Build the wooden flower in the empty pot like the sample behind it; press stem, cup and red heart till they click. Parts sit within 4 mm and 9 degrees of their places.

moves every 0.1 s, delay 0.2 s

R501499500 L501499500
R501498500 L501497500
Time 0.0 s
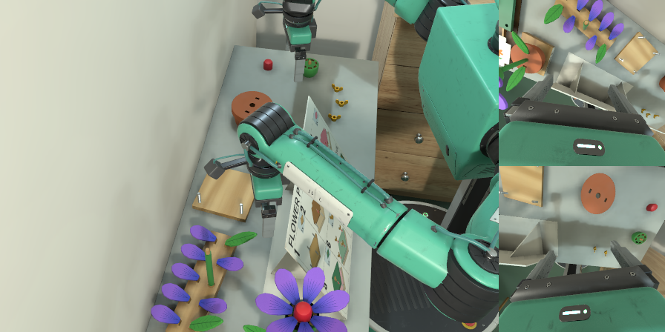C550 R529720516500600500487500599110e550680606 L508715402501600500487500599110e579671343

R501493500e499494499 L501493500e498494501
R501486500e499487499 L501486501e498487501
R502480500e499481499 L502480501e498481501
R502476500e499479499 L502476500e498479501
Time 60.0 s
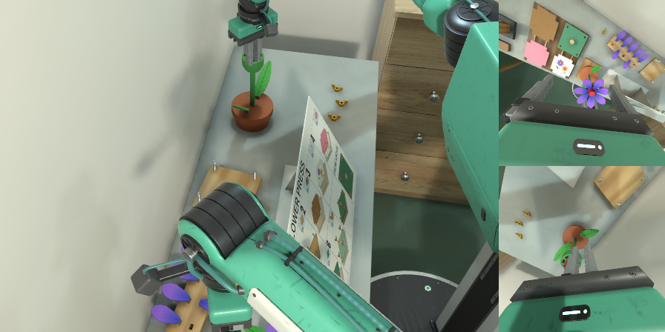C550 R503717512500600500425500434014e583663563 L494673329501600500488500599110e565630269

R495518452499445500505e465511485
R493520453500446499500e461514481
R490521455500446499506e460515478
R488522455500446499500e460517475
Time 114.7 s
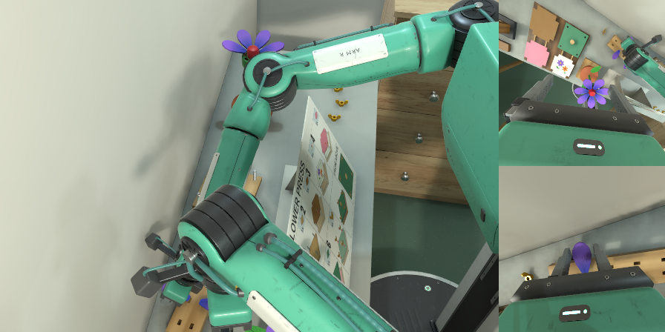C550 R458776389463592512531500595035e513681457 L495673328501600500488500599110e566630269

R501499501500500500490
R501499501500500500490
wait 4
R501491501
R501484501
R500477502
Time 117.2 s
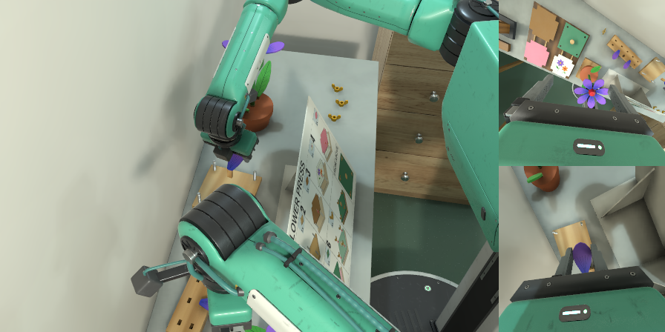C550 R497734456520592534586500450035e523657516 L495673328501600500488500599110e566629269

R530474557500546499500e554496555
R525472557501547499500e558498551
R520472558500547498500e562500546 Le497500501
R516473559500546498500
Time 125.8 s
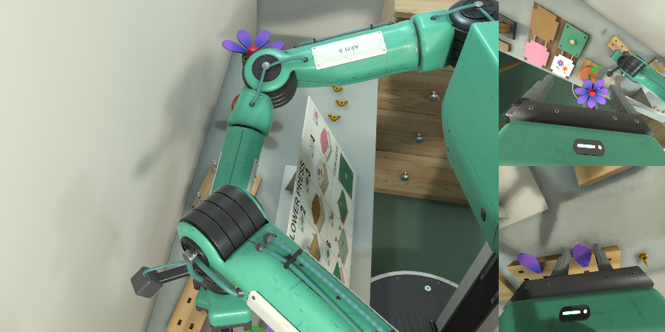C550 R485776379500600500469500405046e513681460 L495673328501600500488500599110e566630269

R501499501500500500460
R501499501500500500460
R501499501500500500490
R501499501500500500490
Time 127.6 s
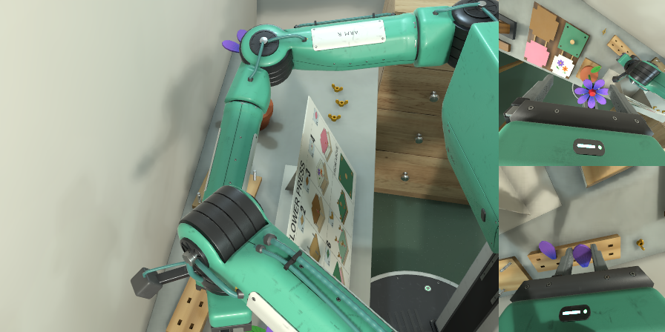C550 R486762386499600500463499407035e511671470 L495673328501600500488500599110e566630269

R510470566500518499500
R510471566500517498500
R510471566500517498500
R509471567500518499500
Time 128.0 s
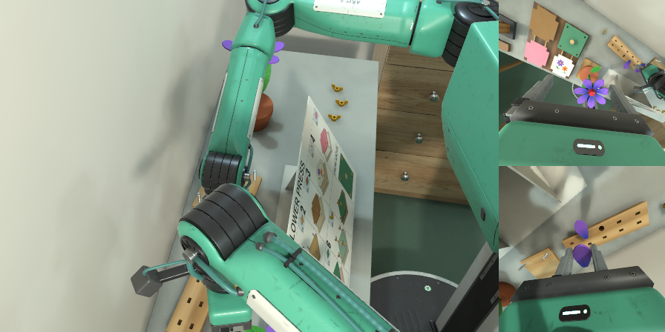C550 R489749412500600499442499419035e515661497 L495673328501600500488500599110e566630269

R510472567500518499500
R510472567500517499500e539485556
R510472566500517499500
R509471566500518499500
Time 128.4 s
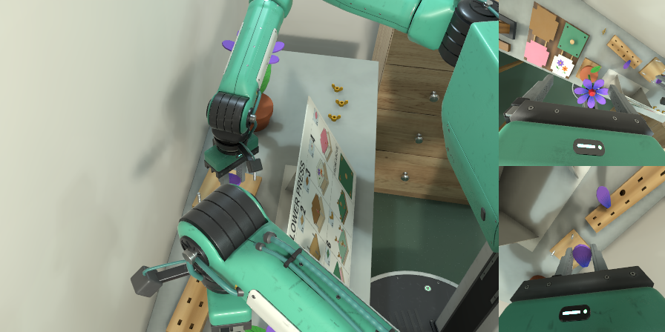C550 R493737439501600498423499436035e527654523 L495673328501600500488500599110e566630269

R509471566500518499500
R509471566500518500500
R510471565500517500500e551499536
R509471565500517500500e552500532
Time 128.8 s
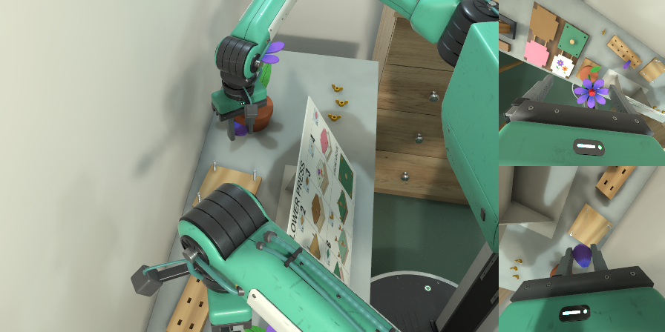C550 R496727463501600498411500454035e547651544 L495673329501600500488500599110e566630269

R509472565499517499500e549504526
R509474563499517499500
R508477560500517500500
R507487549501514500500
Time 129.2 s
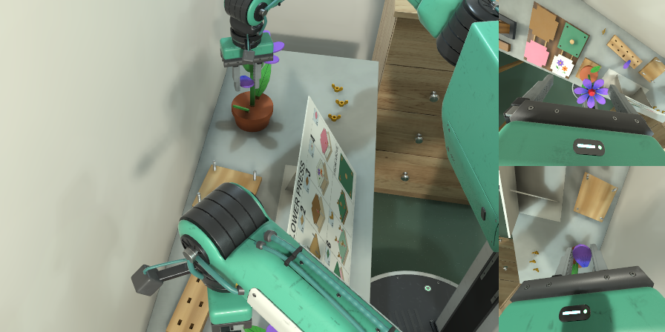C550 R500714493500600496402499480035e569652558 L495673329501600500488500599110e566630269

R505496535501509500500
R503504518500505500500
R501507506
R501505500
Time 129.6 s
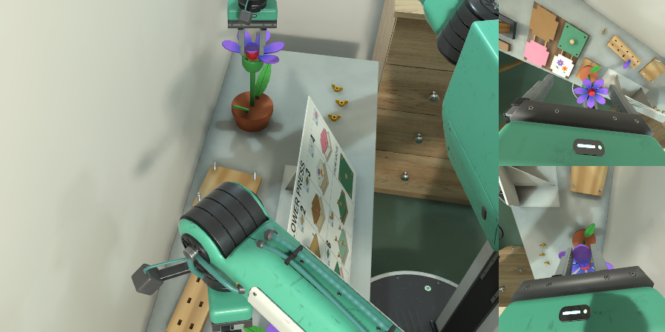C550 R502708514499600496400499499035e584656564 L495673329501600500488500599110e565630269

hold
hold
hold
hold
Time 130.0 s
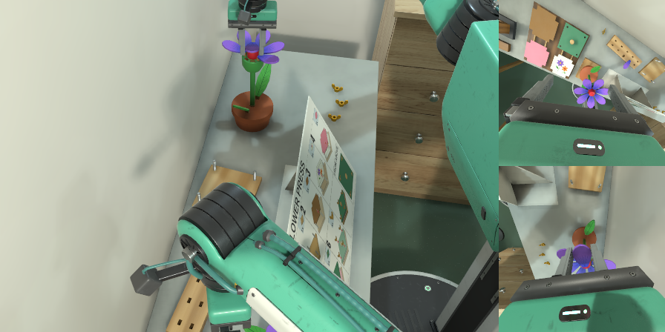C550 R502710516499600496400499501035e585656564 L494673329501600500488500599110e565630269

hold
R501499497
hold
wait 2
R501500501501500499500
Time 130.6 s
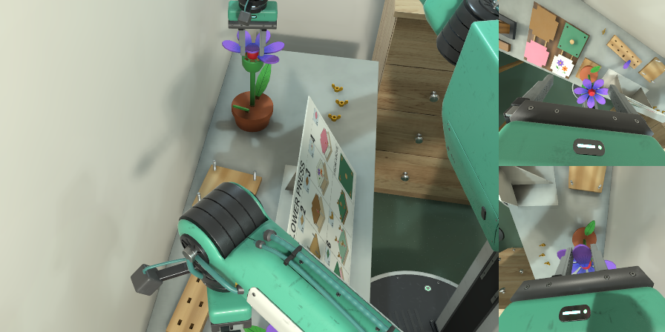C550 R502710515499600495400499501035e585656564 L494673329501600500488500599110e565630269

R501503503502500499500
R501513503
R501521501501501500500
R502520500
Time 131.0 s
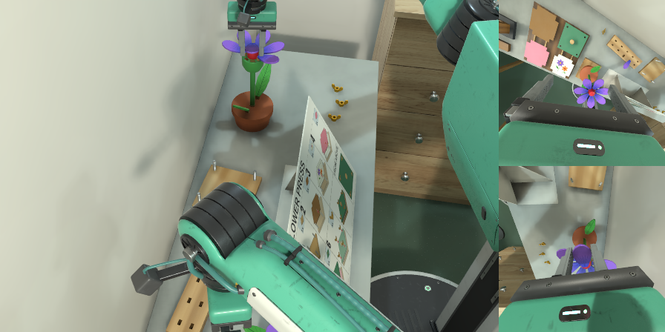C550 R502712516500600497400500501035e584656564 L495673329501600500488500599110e565630269

R502515499
R502512499
R501511499
R501507499
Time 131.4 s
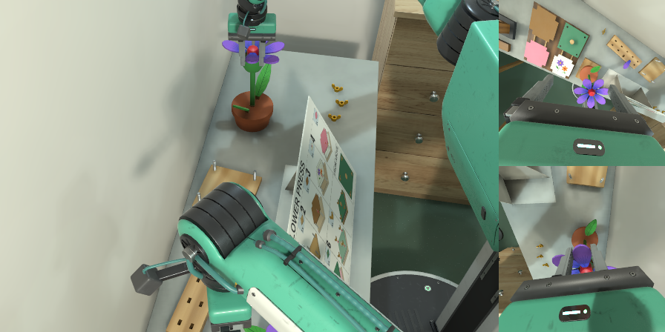C550 R502720517500600497400500502035e584657564 L494673329501600500488500599110e565630269

hold
hold
hold
R501498499500500500510
R501498499500500500508
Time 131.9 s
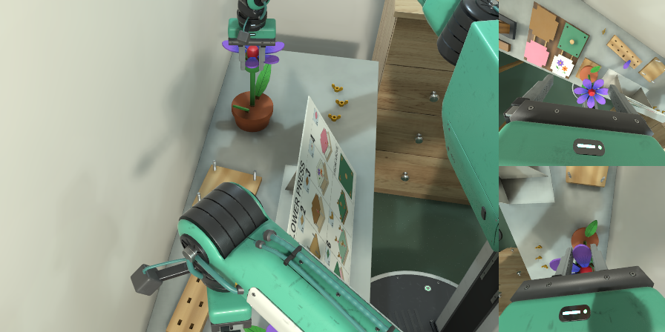C550 R502723516500600498400500502035e584657564 L494673329501600500488500599110e565630269

hold
hold
R501494500
R501486499
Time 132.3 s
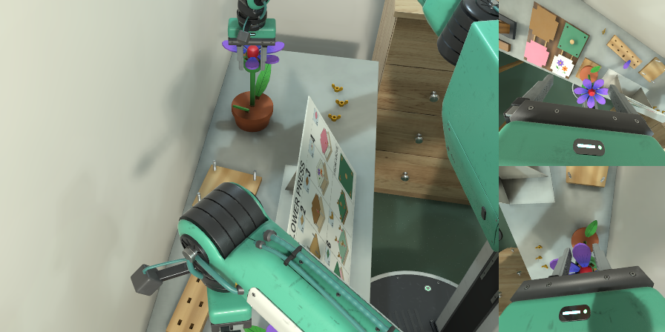C550 R502723516501600497400501502043e583657564 L494673329501600500488500599110e565630269

R501483494500498500500
R502487485499496500500
R501496470498492500500
R500506454497487500500e473490490
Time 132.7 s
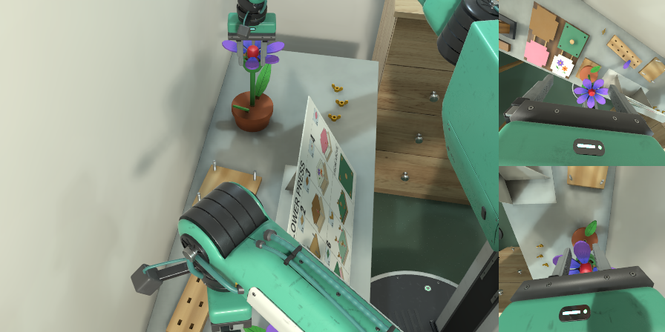C550 R502718515500600497400500500043e583657564 L495673329501600500488500599110e565630269

R499515442496483500500e464490487
R498519436496481500500e457491482
R499524434495480499500
R497524435495480499500
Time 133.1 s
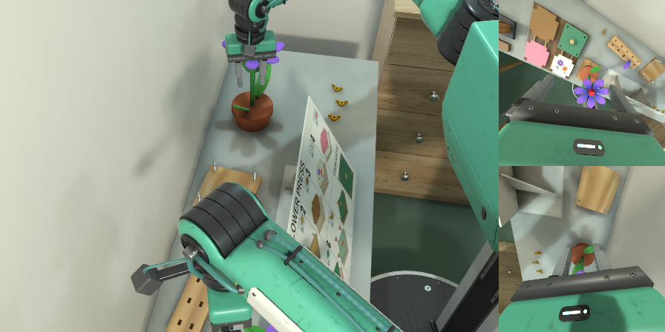C550 R502722495502600493402500481043e574654560 L494673329501600500488500599110e565630269

R496526436496479499503
R495527436496479498500
R495528436496479498500
R494528437496479498500e449511452
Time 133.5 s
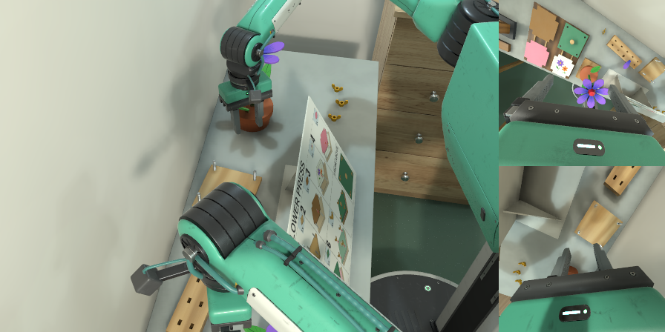C550 R500733469507599489412500453046e554653549 L494673329501600500488500599110e565630269

R494528438496479498500e453514450
R494529438497479498500e457517446
R494530439497479498500e461523442
R494529439497479497500e466523440
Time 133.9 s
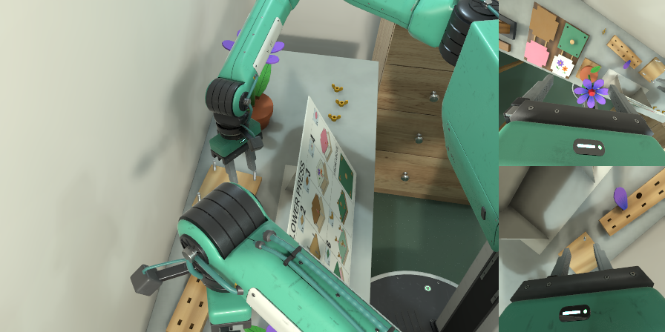C550 R497745442515598487430501428046e533657531 L494673329501600500488500599110e566629269

R494529441497480497500
R495530443497481497500
R496529452498484498500
R498526465499488498500
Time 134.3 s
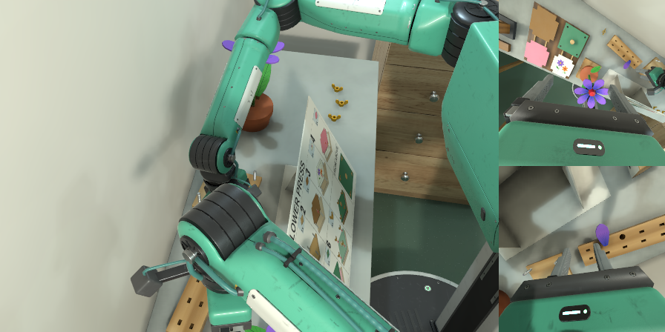C550 R495757417523597488454500411046e518667506 L494673328501600500488500599110e566630269

R499519479499493499500
R500513491499497500500
R500507498
hold
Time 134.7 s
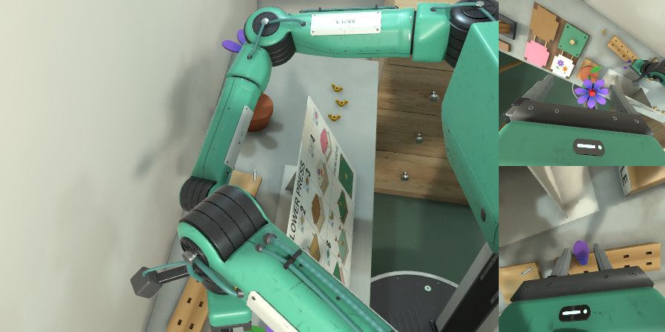C550 R494767403528596491469500405046e514676488 L494673328501600500488500599110e566630269

hold
hold
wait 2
R501499503
hold
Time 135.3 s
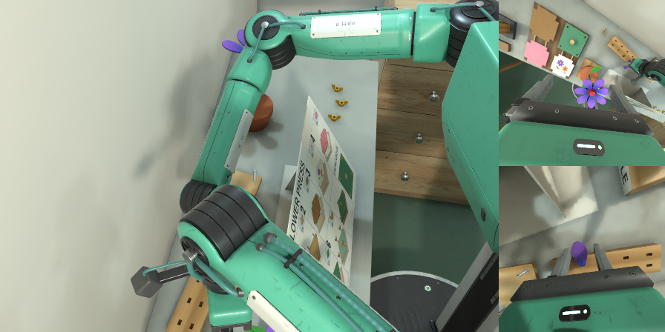C550 R494769403527596491469500405046e514678486 L495673328501600500488500599110e566630269

hold
hold
R501506502
R502512504500499500500
R503515504
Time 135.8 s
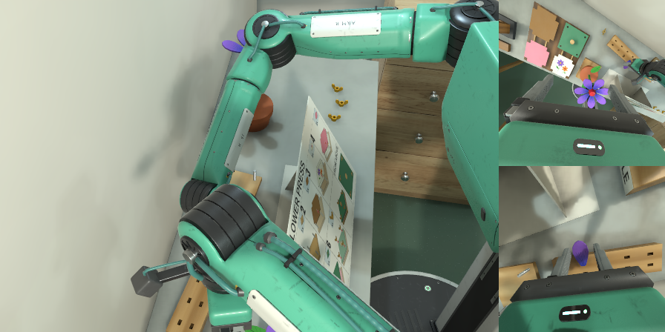C550 R494769404527596491469500405046e514677487 L495673328501600500488500599110e566630269

R502513502
R501509501
R501506501
hold
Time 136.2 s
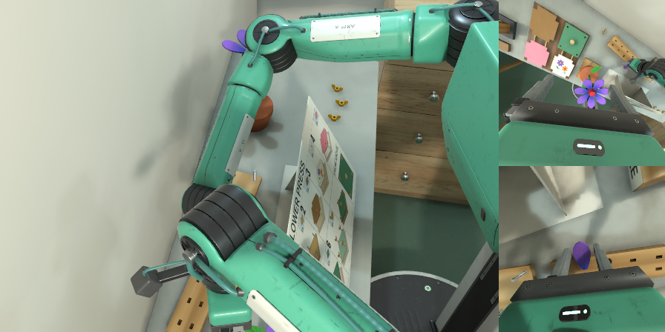C550 R494774405528596491470500405046e514681486 L495673328501600500488500599110e566630269

hold
R501499501
R501499501500500500460
R501499501500500500460
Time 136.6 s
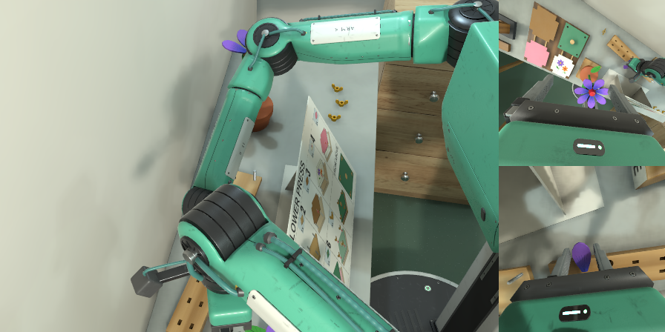C550 R494776405528596491470500405046e515682486 L495673328501600500488500599110e566630269

R501499501500500500465
hold
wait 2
R501492501
R501484501
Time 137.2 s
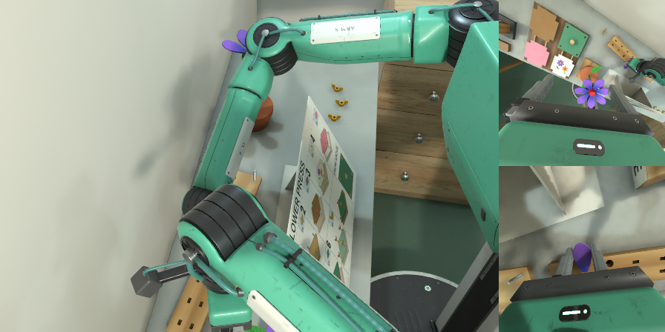C550 R494776405528596491470500405035e515682486 L495673328501600500488500599110e566630269

R501475501500501500500
R502470504500503500500
R500463517500509500500
R499459532500517499500
